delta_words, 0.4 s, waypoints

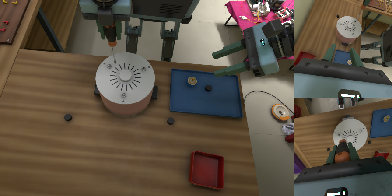R -72 427 377, 0 100 0, 100 0 2, 33. L 216 407 279, -71 71 4, 6 0 100, 46. Base. Camera 730, 6 92 40, 100 -7 0

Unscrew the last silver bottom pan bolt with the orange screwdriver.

R right 20 up 1 near 1 cw 51 close 32 L up 1 tipaway 0 B500500500
